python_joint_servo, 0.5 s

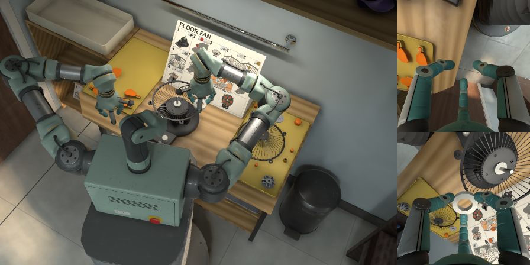R joints 94 30 -76 111 -128 132 -151, 438 -114 982, -1 0 -100, 100 10 -1, 44, tips 0 -29 146, 27 15 147, -27 15 146. L joints 109 53 -107 135 -112 97 -103, 357 225 910, 0 0 -100, -89 -45 0, 41, tips 0 28 147, 25 -14 146, -24 -14 146. Torso joints 292. Base. Camera -461 -213 2167, 54 6 -84, 18 -98 5
right.servo_j([1.644, 0.527, -1.319, 1.936, -2.242, 2.296, -2.638])
right.gripper.move(0.044)
right.move_thumb(0.000, -0.029, 0.146)
right.move_index(0.027, 0.015, 0.147)
right.move_middle(-0.027, 0.015, 0.146)
left.servo_j([1.910, 0.920, -1.874, 2.351, -1.962, 1.687, -1.798])
left.gripper.move(0.041)
left.move_thumb(0.000, 0.028, 0.147)
left.move_index(0.025, -0.014, 0.146)
left.move_middle(-0.024, -0.014, 0.146)
torso.move(0.292)
base.move(0.000, 0.000, 0.000)

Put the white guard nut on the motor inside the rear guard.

right.servo_j([1.683, 0.269, -1.428, 1.603, -2.207, 2.157, -2.930])
right.gripper.move(0.029)
right.move_thumb(0.000, -0.020, 0.144)
right.move_index(0.016, 0.009, 0.143)
right.move_middle(-0.017, 0.009, 0.142)
left.servo_j([1.910, 0.920, -1.873, 2.352, -1.962, 1.687, -1.796])
left.gripper.move(0.040)
